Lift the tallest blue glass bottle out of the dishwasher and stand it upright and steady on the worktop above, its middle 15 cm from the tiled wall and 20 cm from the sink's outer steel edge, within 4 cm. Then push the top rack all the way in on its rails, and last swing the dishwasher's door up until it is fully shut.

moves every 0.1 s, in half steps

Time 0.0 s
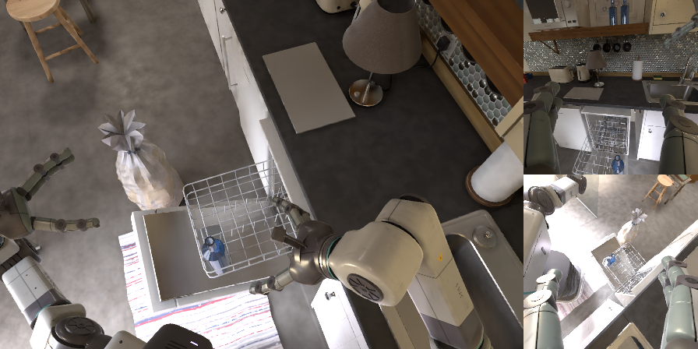C562 R501666301445576535531480593126t500425646i512574647m488574647e581695248 L412670330587512548547511412126t500575645i512426647m488426647e337751320

R502498496 L502498496t500499500i500501500m500501500
R508498504500500503500 L504508502498502501500t500494500i500506500m500506500
R518496517498500507500 L507524512498504504500t500488500i500512500m500512500
R528496527496500508500 L512548526496506508500t500488500i500512500m500512500
R533496533496502511500 L518570537493510510500t500490500i500511500m500511500
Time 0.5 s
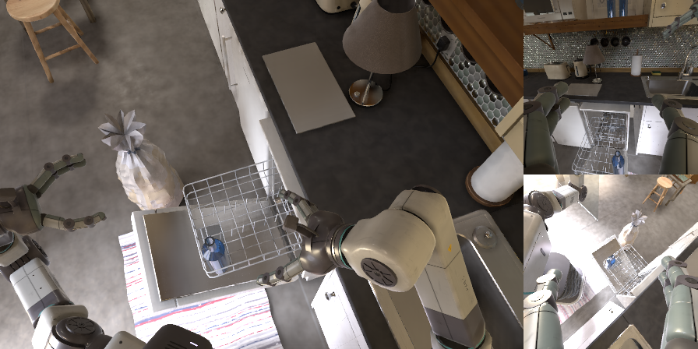C562 R505665305442574533532483593126t500425646i512574647m488574647e581697249 L413678334588516545543511411108t500563646i512438647m488438647e340756320

R534496535494502512500 L521584541492512513500t500493500i500511500m500511500
R534496535494502512500 L520590540492514513500t500495500i500511500m500511500
R533496533496500511500 L519590536494512515500t500495500i500504500m500504500
R534496532496500511500 L518596534492514516500t500494500i500504500m500504500
R534496532496502511500 L519596531492514516500t500496500i500500499m500500499
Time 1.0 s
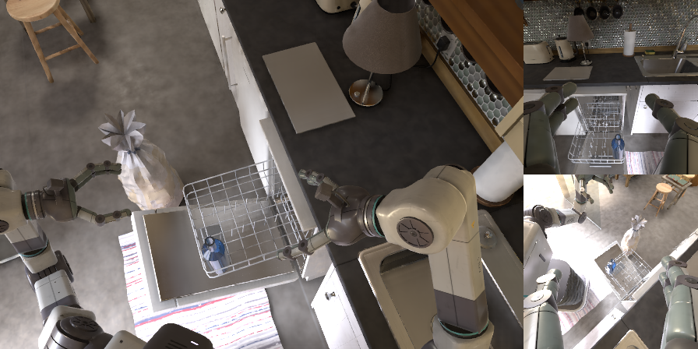C562 R514665315434569530534492594126t500425646i512574647m488574647e581700251 L419703345590530531530509405089t500554646i512448647m488448647e350775316

R534498535496502511500 L519598528492512516500t500496501i500508500m500508500
R532496536496502511500 L518600524492512519500t500501500i500502500m500502500
R534496535494500512500 L519602521492514519500t500498499
R534496535494500512500 L516602518493514518500t500489499i500508500m500508500e490528450
R534498535496502511500 L516600515493512518500t500498499i500499500m500499500e477516447
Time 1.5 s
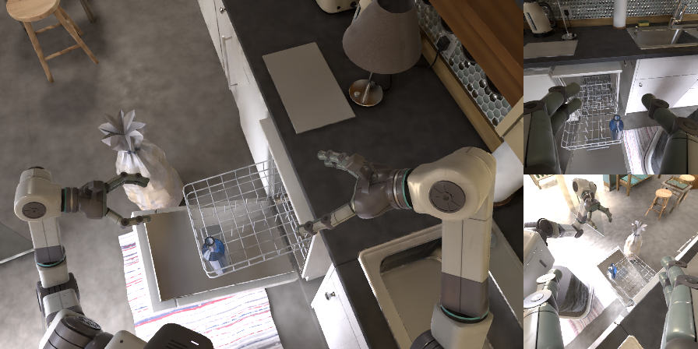C562 R523664326427563527535500594126t500425646i512574647m488574647e579702255 L423732351587546518517506402076t500548646i512455647m488455647e352787304

R529496531496502511500 L516600511494512519500t500496500i500503500m500503500e483514455
R528496527497502510500 L515602506494514519500t500503500i500496500m500496500
R519498518498502507500 L515604504494514519500t500502500i500497500m500497500
R509498506 L514604502494512519500
R500496497500500500500 L512600499494512519500
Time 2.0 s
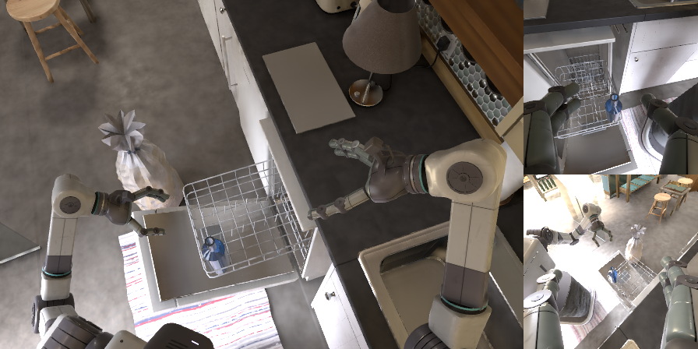C562 R528664331424560526536505593126t500425646i512574647m488574647e577703257 L427760353579561505504502400081t500550645i512452647m488452647e350792293

L512592496496512518500
L511580494496510515500e498504484
L506558495498508511500
L505534496
L502510496500502503500
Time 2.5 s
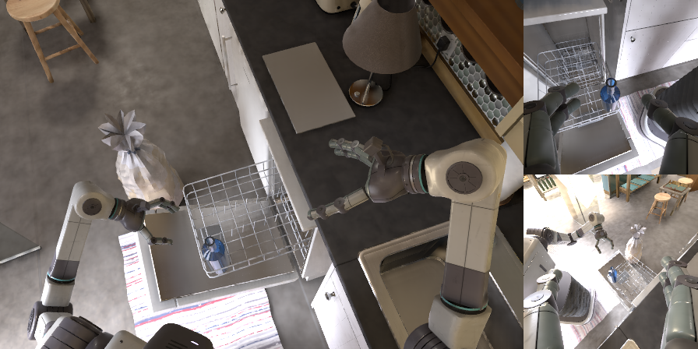C562 R528664331424560526536505593126t500425646i512574647m488574647e577702257 L429777352573568498497500400081t500550645i512451647m488451647e348793288

hold
hold
R500498497
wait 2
R501496494 L500494497
L500492497
hold
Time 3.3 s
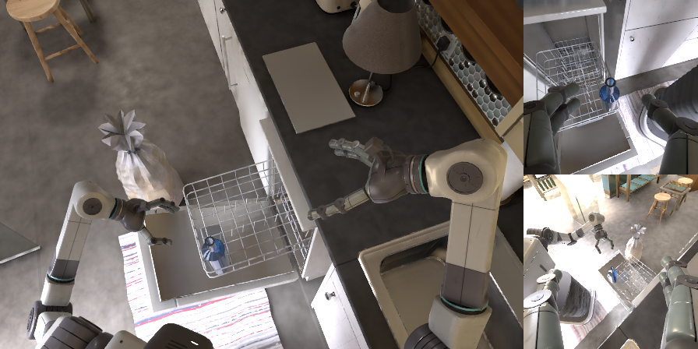C562 R528664331424560526536505593126t500425646i512574647m488574647e577702257 L429777352573568497496500400081t500550645i512451647m488451647e348792288

hold
hold
R502504499 L500504497e490496503
R504520502e499528516 L502520499e468494504
R504540505498500501500e502554529 L502538499498500501500e459504506
R505556506e507570532 L500552500e464516505
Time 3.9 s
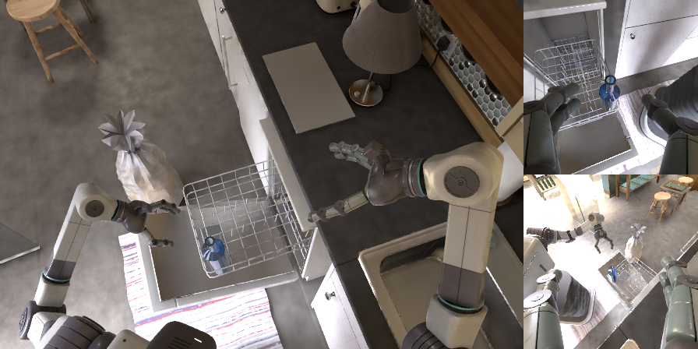C562 R528669332424560526536505593126t500425646i512574647m488574647e578709260 L429782352572569497496499400081t500550645i512451647m488451647e343792288

R502558503e510574530 L501556502e473526501
R502548496500500500500e509566528 L500548497500500500500e484534505
R498540491e506558528 L499540496e490540507
R498532491e505552526 L499532496e494540509
R497532492e505550526 L499532496e497542510
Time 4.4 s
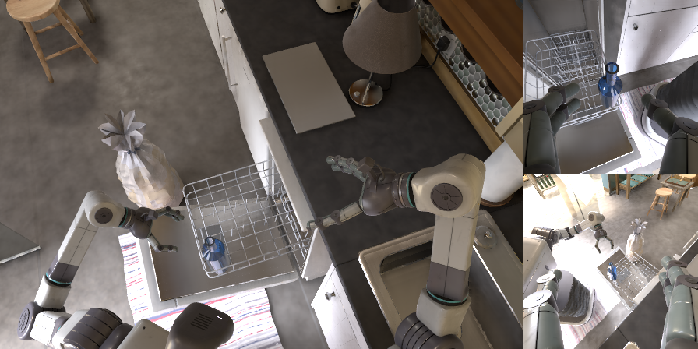C562 R529683333424560526536506593126t500425646i512574647m488574647e581726266 L429795352572569497497499400081t500550645i512451647m488451647e338801288

R497526492e503546528 L500528497e498542511
R496514488502500499500e499538528 L499516496502500499500e499540516
R495498486e496518521 L499498496e499524516
R496492488 L499494496502500499500e498508511
R497490490 L499492496
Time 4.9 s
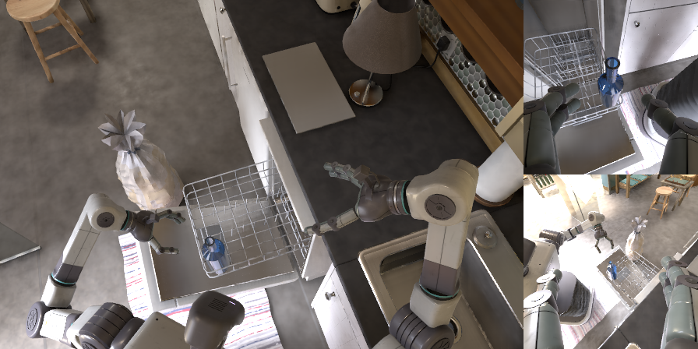C562 R528686331424560526536505593126t500425646i512574647m488574647e581733272 L429799352573569498497500400081t500550645i512451647m488451647e338810290

hold
hold
L510514500t500496500i500502500m500502500
L520528500t500491500i500508500m500508500
L530542497t500487500i500511500m500511500
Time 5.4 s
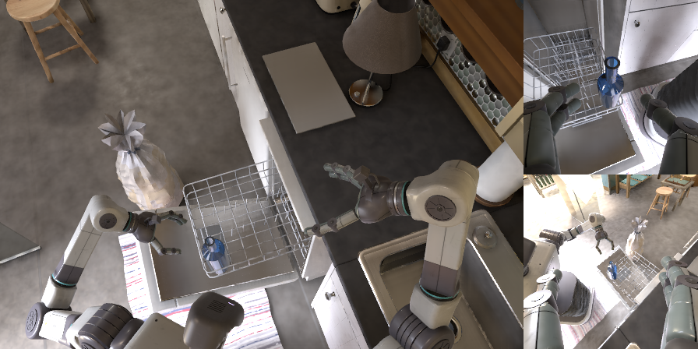C562 R528686331424560526536505593126t500425646i512574647m488574647e581733271 L431802352573568497497500400076t500547645i512453647m488453647e339810290

L539554495t500490500i500512500m500512500
L545554496t500496500i500510500m500510500
L548548497t500496500i500505500m500505500
L546536498
L543528497t500487498i500508499m500508499
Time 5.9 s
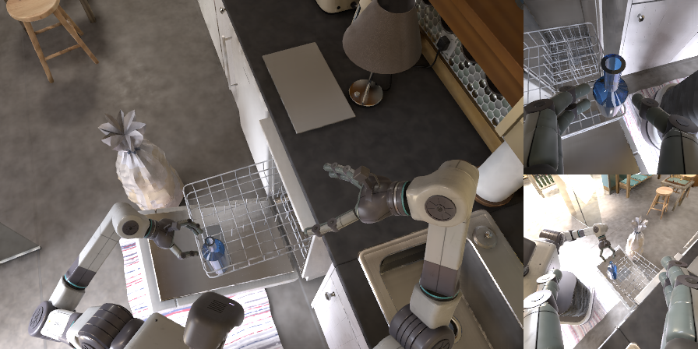C562 R528686331424560526536505593126t500425646i512574647m488574647e581733271 L442815351573568497497500400053t500536646i512466647m488466647e340812290

L542522496t500499500i500501500m500501500
L539516495t500491498i500508498m500508498
L538510497t500504501i500498500m500498500
L529506498
L516502498
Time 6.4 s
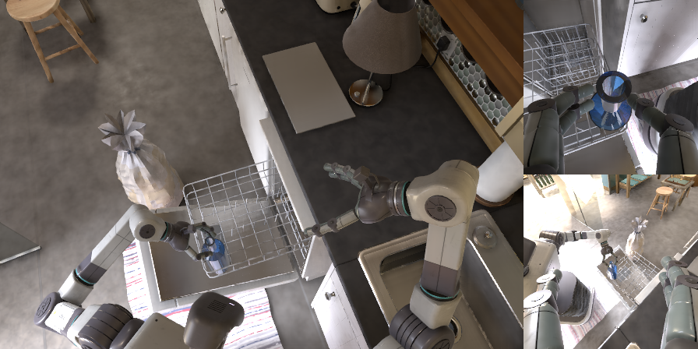C562 R528686331424560526536505593126t500425646i512574647m488574647e581733271 L453820351573569498497500400045t500531645i512469646m488469646e343813296

hold
hold
hold
Rt500505500i500495500m500495500 Lt500495500i500505500m500505500
Rt500507503i500494502m500494502
Rt500501500i500499500m500499500 Lt500495500
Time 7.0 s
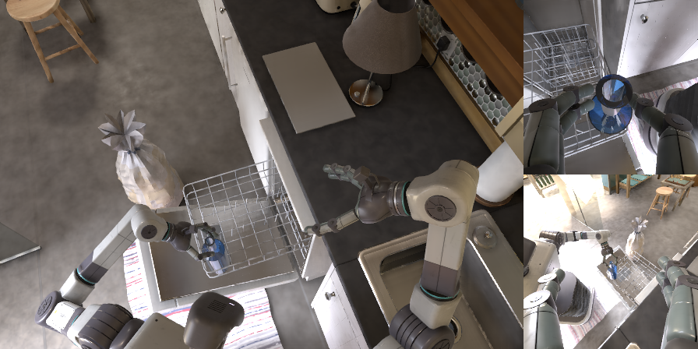C562 R528686331424560526536505593122t500430647i512569648m488569648e581733271 L453820351573568498497500400041t500530646i512471646m488471646e343813296

Rt500503501i500498501m500498501 Lt500495500i500505500m500505500
Rt500514502i500490502m500490502 Lt500495500i500505500m500505500
Rt500501499i500500499m500500499 Lt500495500
Rt500508501i500493501m500493501 Lt500495500i500505500m500505500
Rt500492497i500505498m500505498 Lt500495500i500505500m500505500
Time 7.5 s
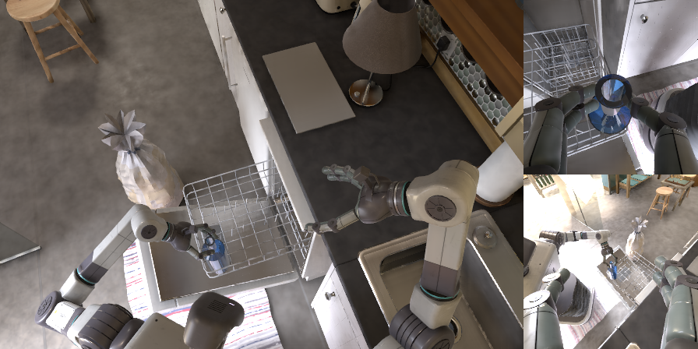C562 R528686331424560526536505593111t500436648i512565648m488565648e581733271 L453820351573568498497500400029t500523646i512478646m488478646e343813296

Lt500500499
Lt500501500i500505500m500501500
Li500504500m500499500
Li500504500m500499500
Li500505500
hold
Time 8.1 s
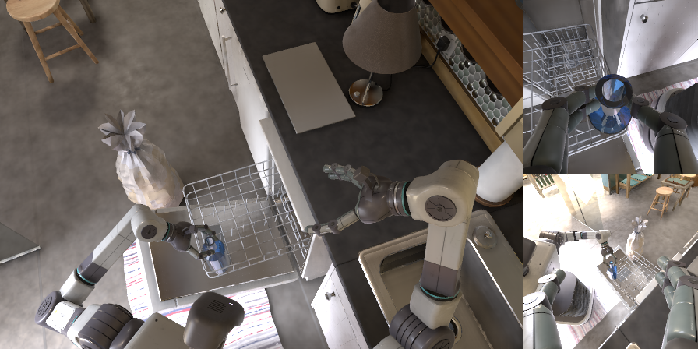C562 R528686331424560526536505593122t500430645i512569647m488569647e581733271 L453820351573568498497500400026t500524646i512484647m488478647e343813296

Li500502500
Lt500490497i500505498m500506498
Lt500485495i500509496m500511497
hold
R500500500500504500500 L500486497t500485494i500511495m500511496
R499502506499510498500 L500470497t500482493i500513495m500513496
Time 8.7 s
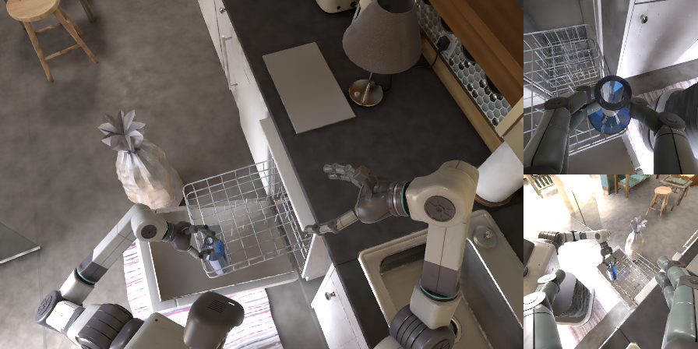C562 R528687331425560528538506592122t500430645i512569647m488569647e581733271 L453819351573569498497500400021t500521645i512486646m488480646e343813296

R497506512496518498500 L500446497500496500500t500480492i500515494m500515495e505494526
R496510518496526498500 L498424497500488500500t500477490i500517493m500517494e504490532
R497514522496534498500 L499406498500482500500t500475488i500519491m500520492e501480542
R497516525493538498500 L502394499500478500500t500474488i500520491m500521492e501470557
R495516526493538498500 L507392512500474500500e501456574
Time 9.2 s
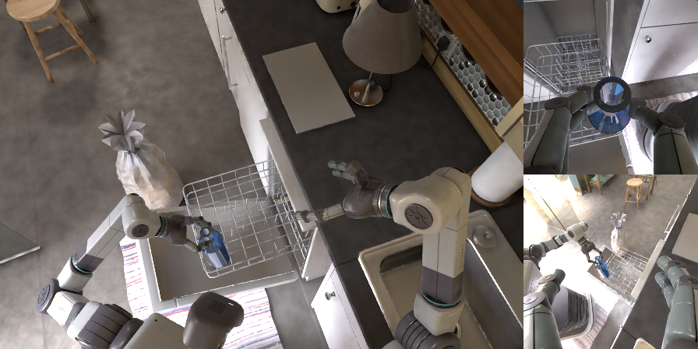C562 R527690338436564544562509578122t500430645i512569647m488569647e584733268 L454797352572569508511500401020t500520645i512487646m488481646e343809305

R497520530496538498500 L514398535500472500500e504442592
R499520528496536498500 L522408549500474500500e505430596
R498520527496534498500 L527416549500478500500e503412590
R497518522499532498500 L528422544500480497500e510414576
R497516520502530499500 L527424539502482499500e521432567
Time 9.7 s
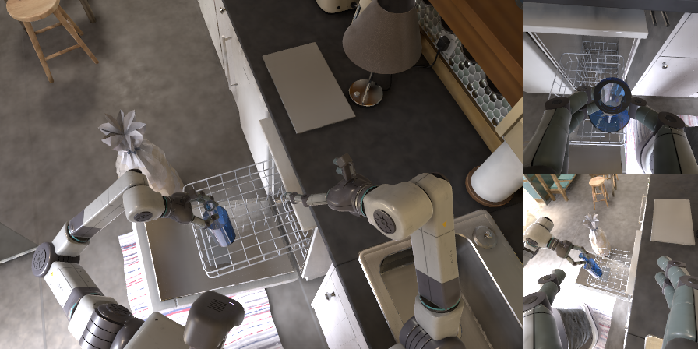C562 R526696347454566559584510554122t500430645i512569647m488569647e585732266 L460775364569569523532499405019t500520645i512487646m488481646e344789328

R499518521500530500500 L529426535502486499500
R500522523502530499500 L534424535502488499500
R500530530502534499500 L541414537500488497500
R503536533504536499500 L543406537502486499500
R502542536509538498500 L546398538502486499500
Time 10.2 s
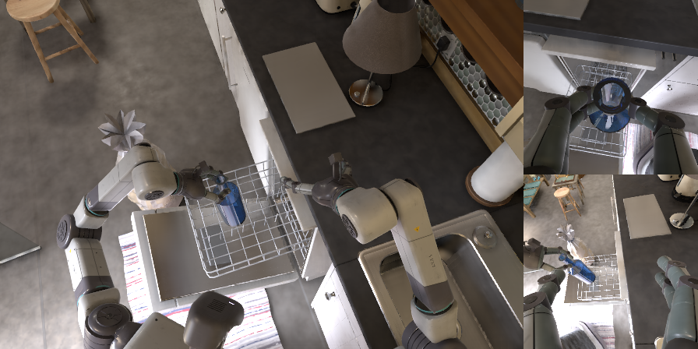C562 R527705356475565572596508526122t500430645i512569647m488569647e586732264 L470754375565569531544499410019t500520645i512487646m488481646e362779347

R503548538513536498500 L548398537502488499500
R506556538516532498500 L547402535502488499500
R510564540522530499500 L547402535502488499500
R513570540528526497500 L547402535502488499500
R515574536532518496500 L549404535503488500500
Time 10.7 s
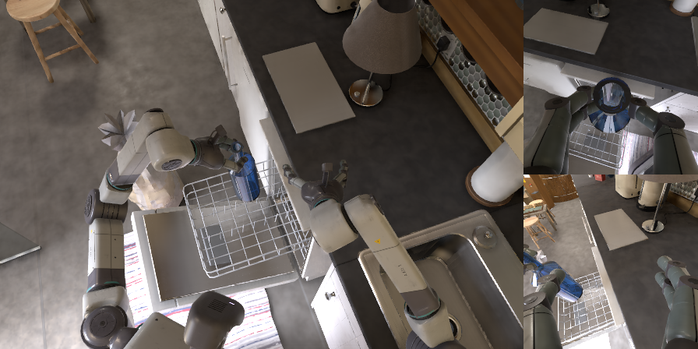C562 R530722368498550587600504500122t500430645i512569647m488569647e590738262 L483729386562569538553499415019t500520645i512487646m488481646e385763359

R517572532534512495500 L555408536503490500500e586434515
R517560522531506494500 L562418536502494499500
R511544514524502495500 L571430534500498500500
R506528508515500496500 L580448532500502500500
L590464532500508500500
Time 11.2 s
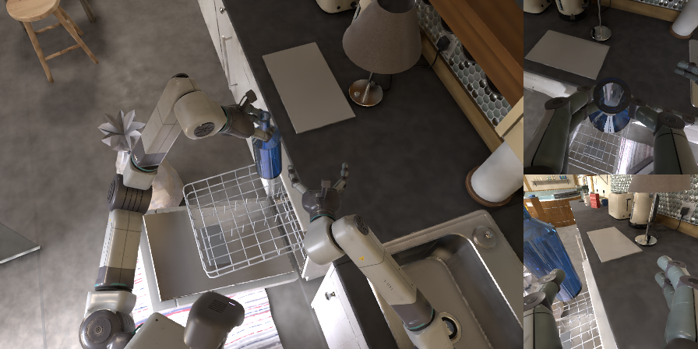C562 R533734373503530595600500497122t500430645i512569647m488569647e595749256 L502712396560570539555499416019t500520645i512487646m488481646e407745360

L595480529501512502500
L594490524501516502500
L594494524500518500500
L591496524500518500500
L583496520502514499500
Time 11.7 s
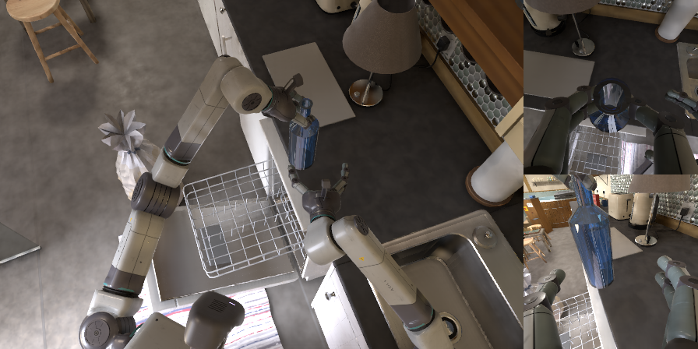C562 R534734373503530595600500497122t500430645i512569647m488569647e595750256 L527711403563572529542500409019t500520645i512487646m488481646e428733354

L564496514502510499500
R498496497 L540498510502508499500
hold
hold
hold
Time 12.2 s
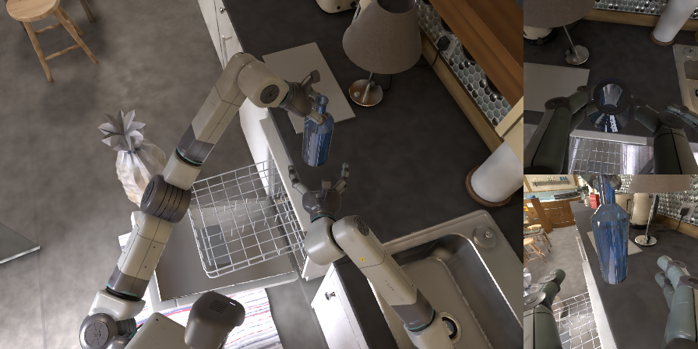C562 R534734373503530595600500497122t500430645i512569647m488569647e595750256 L535711405564572526538500407019t500520645i512487646m488481646e436728349

hold
hold
hold
L495496496
R497496500
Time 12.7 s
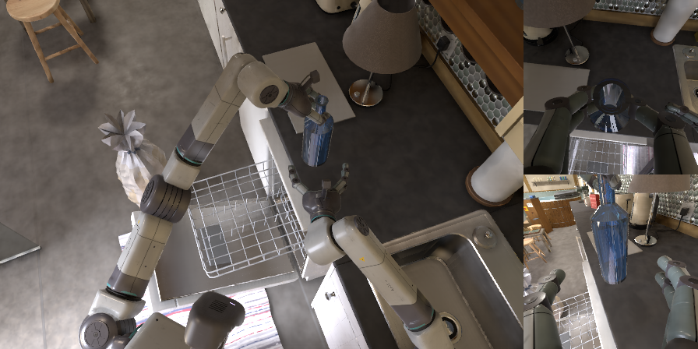C562 R534734373503530595600500497122t500430645i512569647m488569647e595750256 L535711405564572526538500407019t500520645i512487646m488481646e436729350

Lt500475489m500522491
hold
hold
R498498517503500498500t500507500i500496500m500496500
R500502540508500497500
R503508563509500496500i500496500m500496500
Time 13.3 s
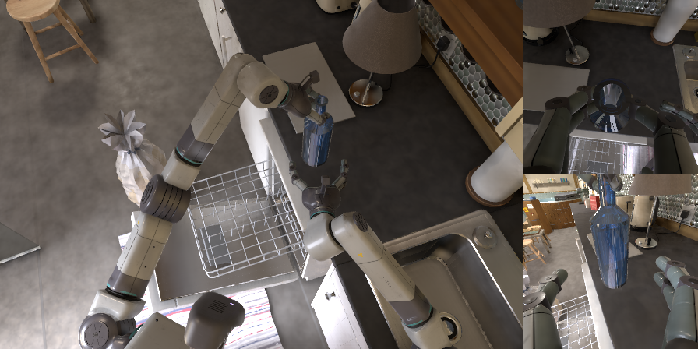C562 R534735377503528596600499497114t500435645i512566647m488566647e594750258 L535711405564572527538500407019t500520645i512487646m488481646e436729350

R504510575508500494500i500496500m500496500
R504508575508500494500t500501500i500496500m500496500
R501504564508500497500t500501500i500496499m500496499
R501504557t500503500i500496499m500496499
R500504553t500503500i500496500m500496500e475500534
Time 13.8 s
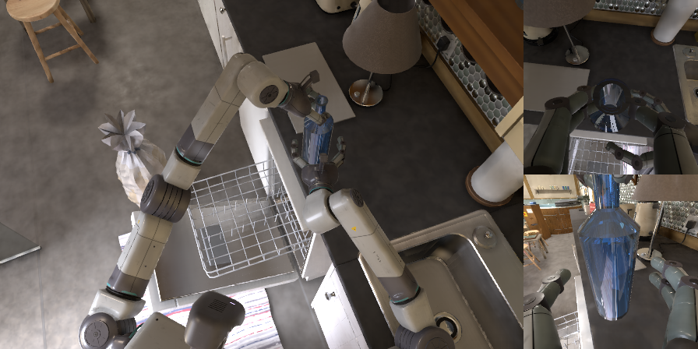C562 R535737396504522597600496497104t500438645i512560646m488560646e587753268 L535711405564572526538500407019t500520645i512487646m488481646e436729350

R500502543t500503500i500495500m500495500
R498500534502502499500t500503500i500494500m500494500
R499498518t500503500 L496494495
Rt500503500i500495500m500495500
Rt500503500i500494500m500494500
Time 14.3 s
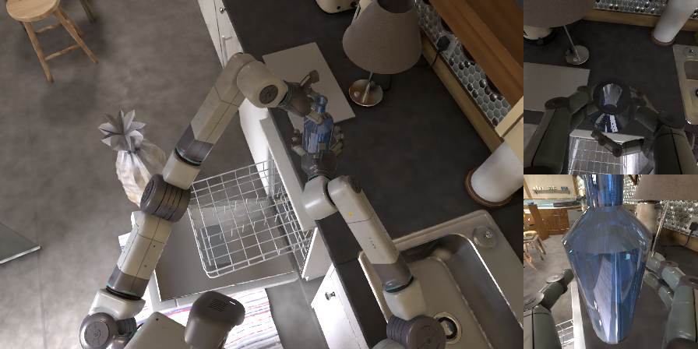C562 R535738404505522597600495496093t500443645i512553646m488553646e584752273 L535711405565572526538500407019t500520645i512487646m488481646e436729350

Rt500504500i500494500m500494500
R499498498t500504500i500494500m500494500
Rt500504500i500494500m500494500
Rt500504500i500494500m500494500
Rt500504500i500495500m500495500
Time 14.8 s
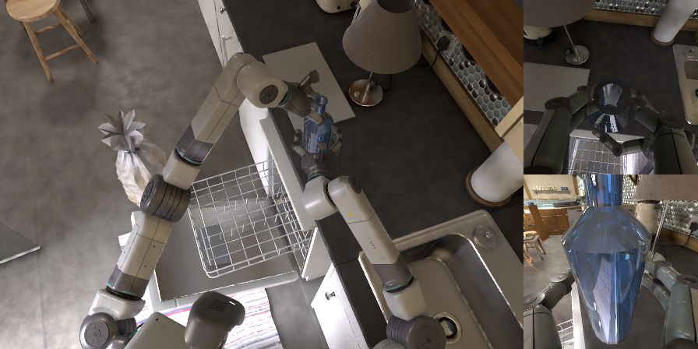C562 R535738404505522597600495496079t500448645i512544646m488544646e584752273 L535711405564572526538500407019t500520645i512487646m488481646e436729350

Rt500505500i500495500m500495500
Rt500505500i500495500m500495500
Rt500506500
Rt500518499i500487499m500487499
Rt500529496i500479497m500479497
Rt500532495i500476496m500476496
Rt500532494i500474495m500473495 L498496497t500481492i500515493m500517493
Lt500493498i500505498m500506498
Lt500501500i500499500m500499500
Ri500474495 Lt500501500i500499500
Lt500501500i500498500m500498500
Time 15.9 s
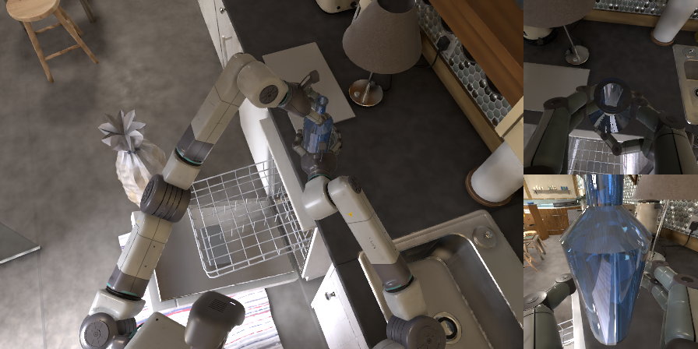C562 R535738404505522597600495496071t500453645i512541646m488541646e584752273 L535711405565572526538500407024t500523645i512485646m488479646e436729350

Lt500502500i500498500m500498500
Lt500505500i500493500m500494500
Lt500513500i500484500m500489500
Lt500512500i500483500m500489500
Lt500508500
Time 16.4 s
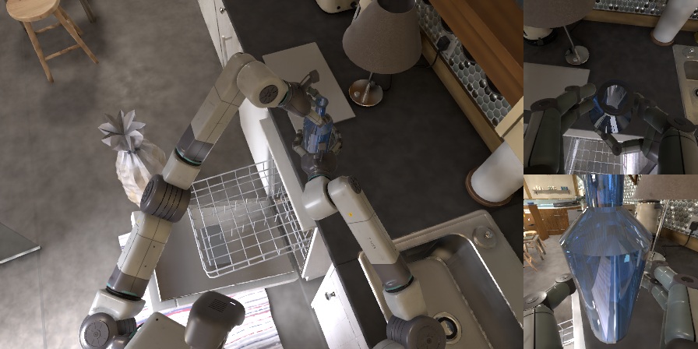C562 R535738404505522597600495496071t500453645i512541646m488541646e584752273 L535711405565572526538500407048t500535645i512470646m488469646e436729350

Lt500502500
hold
R500494497 L494498495
R519494498500502500500 L479494489
R541496501500506500500 L457490480
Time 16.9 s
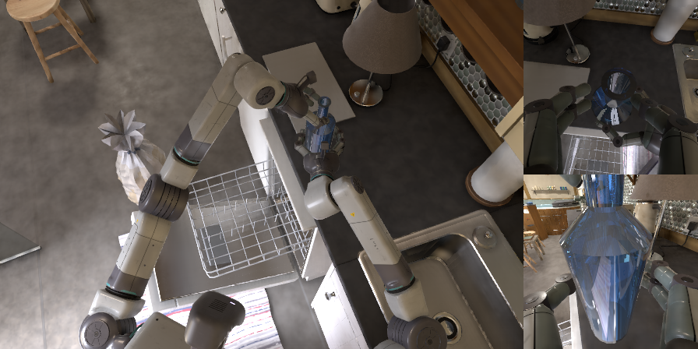C562 R539738405506522597600495494071t500453645i512541646m488541646e584752272 L532710404565572527538500408052t500535645i512466646m488466646e434730351

R568498504501512502500 L431490472501502502500
R589498505501516502500 L409492466505502504500e440542530
R603498507501520502500 L397502463512504506500
R602496506501520502500 L395514464518508511500
R606498505500520500500 L393524468521510514500
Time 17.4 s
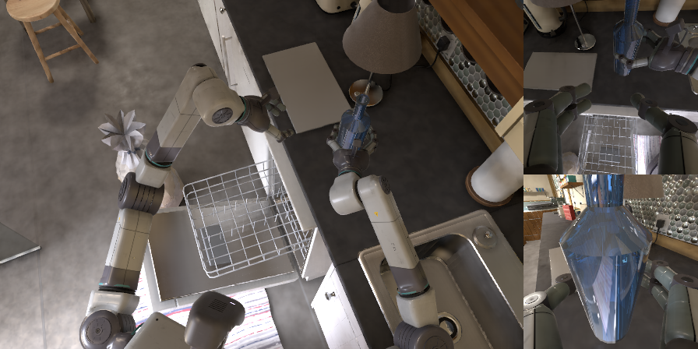C562 R564739407521522595598497479071t500453645i512541646m488541646e588753268 L507712396562572532534513407052t500535645i512466646m488466646e416740359

R609496505500520500500 L393530468521510514500
R603496507501518502500 L400536470521510514500
R605496506501520502500 L401540472522510516500
R606498505501520502500 L401548472522512516500e414550495
R608496506501520502500 L403552471519514516500
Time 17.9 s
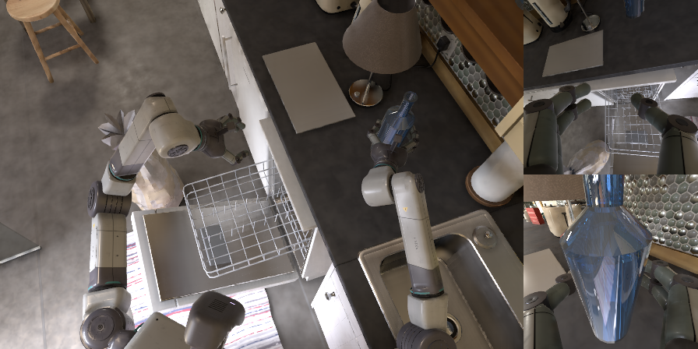C562 R593740409538522590592498462071t500453645i512541646m488541646e589753266 L481724389556571542523536409052t500535645i512466646m488466646e390752360

R603498507501520502500 L408558472518514517500
R605496506501520502500 L411562472518514517500
R605496506500520500500 L417568473516514515500
R605498506500518500500 L422572474515514514500
R602500506501518502500 L426578476514514515500
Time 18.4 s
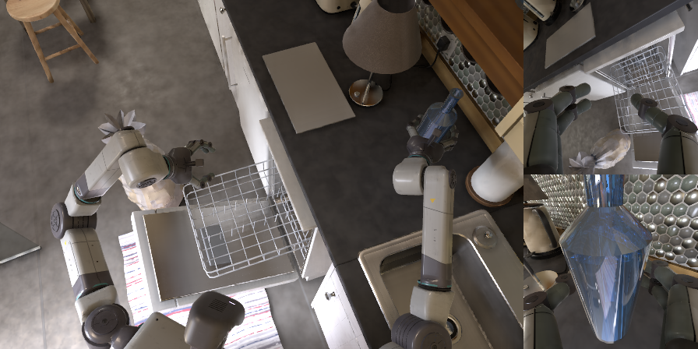C562 R623740411553522582584499446071t500453645i512541646m488541646e586751270 L458743382552571547506552415052t500535645i512466646m488466646e363764350

R604500504501520502500 L429582476514514515500
R585506503502516499500 L439580479511514514500
R567516502502512499500 L446578481507514512500
R546520501501510502500 L453576481507514512500
R518518497 L461568482506512511500
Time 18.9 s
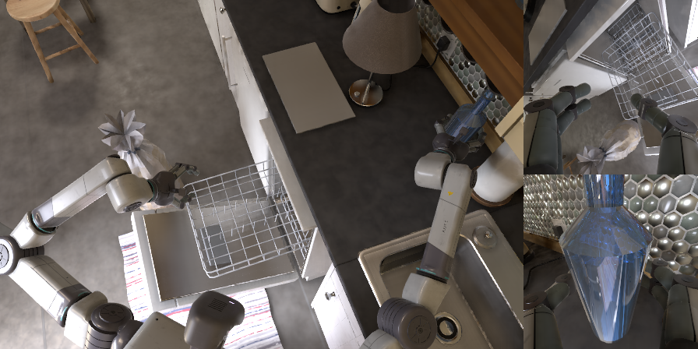C562 R642745413562522575577501436071t500453645i512541646m488541646e579747278 L444764378549573547488559420052t500535645i512466646m488466646e333757324

R502516493 L465562484506510511500e453392405
R502518493 L470552487505508506500e476430433
R499514496 L476540491502506503500
L485522496501504502500
R496504495
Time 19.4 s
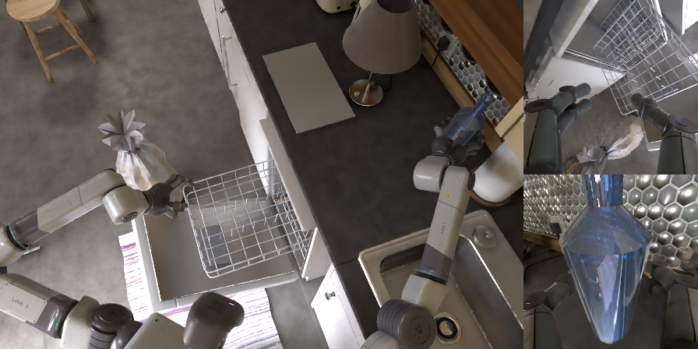C562 R642748413562522575577500436071t500453645i512541646m488541646e579749278 L438776376549574547481561423052t500535645i512466646m488466646e326738305

L499498498
hold
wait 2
R499502496
L503496498501500502500
hold
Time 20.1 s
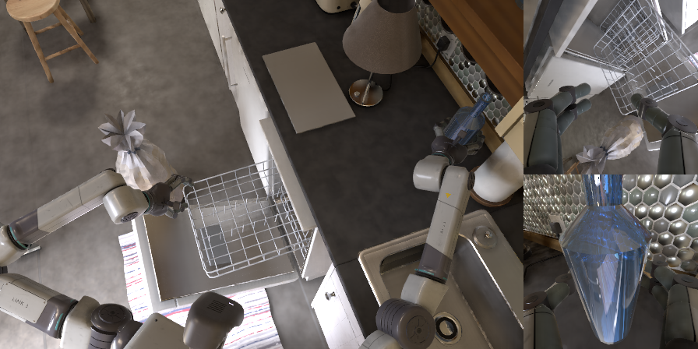C562 R642748413562522575577500437071t500453645i512541646m488541646e578749279 L438776376548574547481561423052t500535645i512466646m488466646e326738306

L500496497
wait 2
Rt500516499i500486499m500486499 Lt500495500i500505500m500504500
Rt500501500i500499500m500500501
Rt500499500i500501500m500501500 Lt500495500m500504500
Rt500499500i500501500m500501500 Lt500495500i500504500m500504500
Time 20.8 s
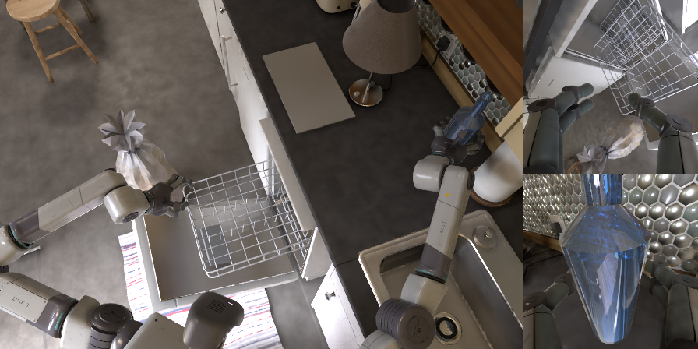C562 R642748413562522575577500436074t500451645i512542647m488543647e578749279 L438776376548574547481561423044t500531645i512470646m488469646e326739306

Rt500499500i500502500m500502500 Lt500495500i500504500m500504500
Rt500499500i500503500m500503500 Lt500495500i500504500m500504500
Rt500493500i500510500m500510500 Lt500495500i500504500m500504500
Rt500486500i500515500m500514500 Lt500495500i500504500m500504500
Rt500484500i500516500m500516500 Lt500495500i500504500m500504500
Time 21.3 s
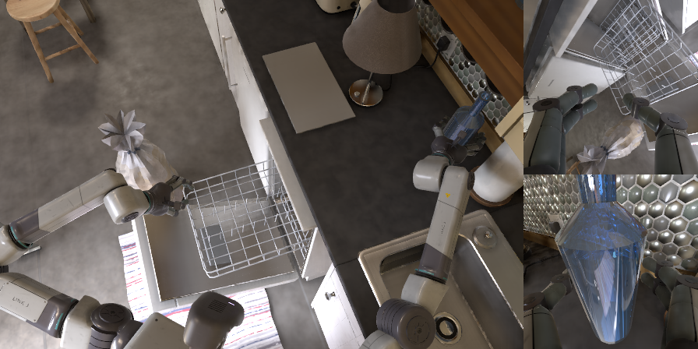C562 R642748413562522575577501436090t500444645i512551647m488551647e579749278 L439776376548574547481561423031t500524645i512475646m488475646e326739306

Rt500491500 Lt500495500i500504500m500504500
Rt500498500 Lt500495500i500504500m500504500
Rt500502500 Lt500495500i500504500m500504500
Rt500502500 Lt500495500i500504500m500504500
Lt500495500i500504500m500504500
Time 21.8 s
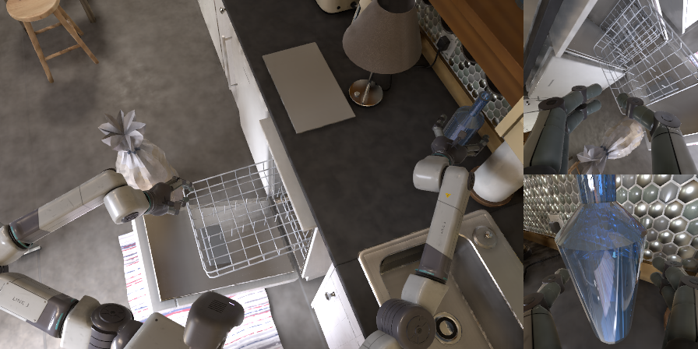C562 R642748413562522575577501436108t500437645i512562647m488562647e579749278 L439776376548574547481561423018t500516645i512481646m488480646e326739306

Lt500495500i500504500m500504500
Lt500495500i500504500m500504500
Lt500495500i500504500m500504500
Lt500495500i500504500m500504500
Lt500495500i500504500m500504500
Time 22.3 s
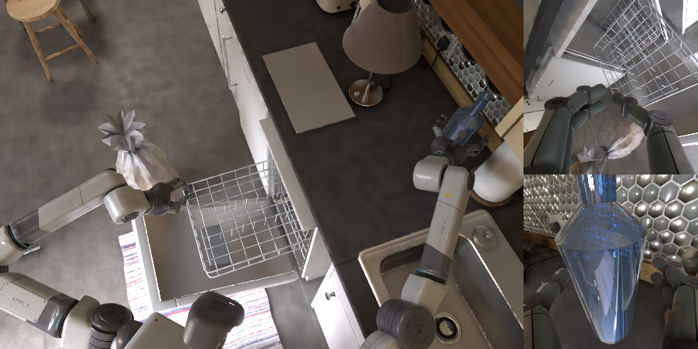C562 R642748413562522575577501436108t500437645i512562647m488562647e579749278 L439776376548574547481561423006t500509645i512487646m488486646e326739306

Lt500496500i500504500m500504500
Li500504500m500504500
Li500504500m500504500
R492494486 L495506496501502502500i500504500m500504500
R481492472 L490524493501504504500i500504500m500504500
R467486457 L480548487502508506500i500504500m500504500
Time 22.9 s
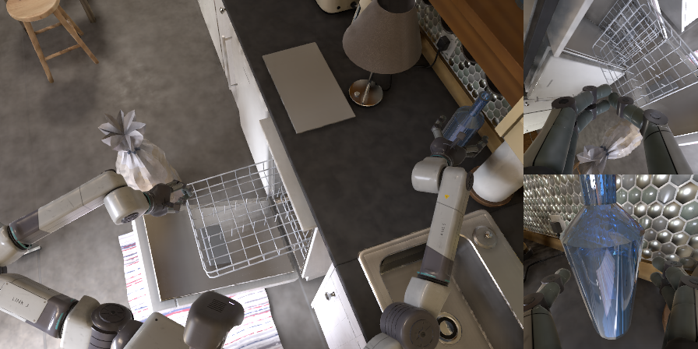C562 R640748411562522575577501436108t500437645i512562647m488562647e582750275 L438778376548575546479561424000t500505645i512493646m488492646e326737305

R456482445 L471574485504512509500t500497498i500502499m500501499
R444474439500500500500 L465592484504514512500t500488494i500508496m500508496
R437472440 L465600484505514514500t500479488i500515492m500515492
R440474450 L464602482505514514500t500478487i500517491m500517492
R454478462 L464602482505514514500t500486492i500511495m500511495
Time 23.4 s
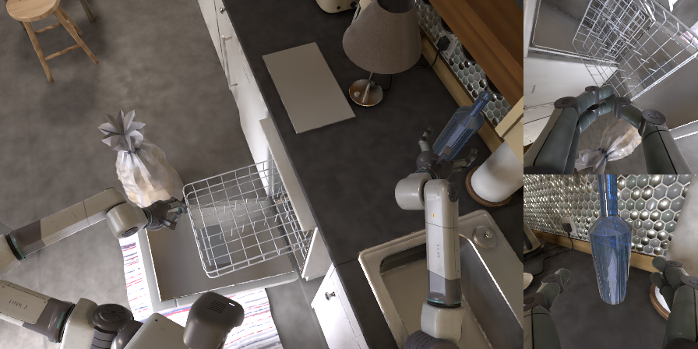C562 R626742397562522575577500436108t500437645i512562647m488562647e593752260 L429802372545577544464561430000t500500643i512496645m488496645e325731298

R472482476e506492488 L465602484505514514500t500493497i500506498m500505498
R489490488 L468602484505514514500t500500499i500501500m500499500
L474602485504512512500t500502500i500499500m500498500
L479602489503512510500t500502500i500499500m500499501
L486606491503510510500
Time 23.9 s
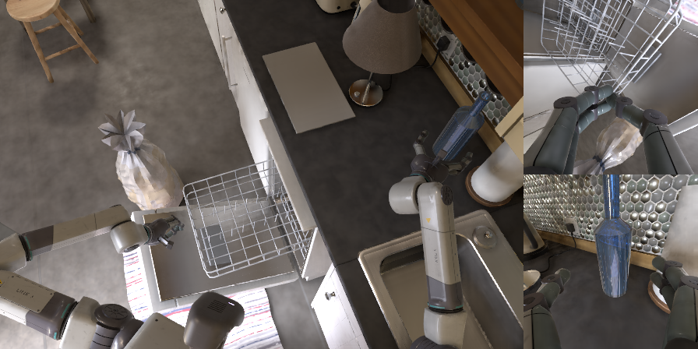C562 R623741394562522575577500436108t500437645i512562647m488562647e594751258 L422831368542580542449559438000t500503644i512495646m488494645e326734305

L492606493502508509500
L500604497502504506500
L507600500501502504500
L510582500501502504500
L510562500
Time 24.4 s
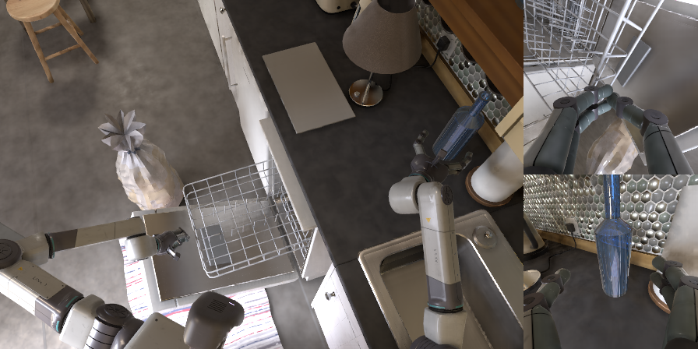C562 R622741394562522575577500436108t500437645i512562647m488562647e594751258 L422859368540582540443557441000t500503644i512495646m488494646e328753316

L507536500t500499500
L504514499i500501500
Lm500501500
hold
hold
Lm500501499
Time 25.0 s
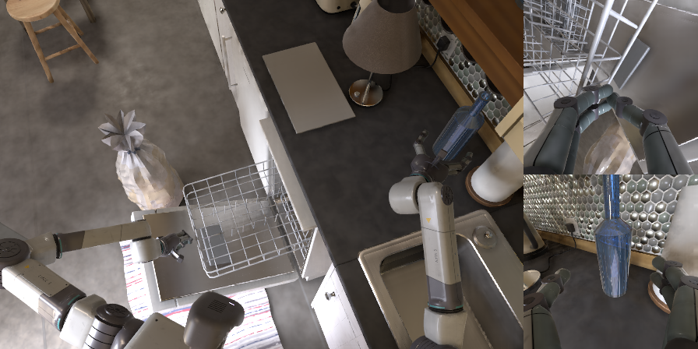C562 R623740394562522575577500436108t500437645i512562647m488562647e594751258 L423864368540582541443557441000t500503644i512495646m488495646e329758318

R496498498 L502496499
R482494496497498502500 L514496502
R466490495492494503500 L531498504t500499500
R446484495488490507500 L542498509502500499500
R430482493483486510500 L551498511502502499500
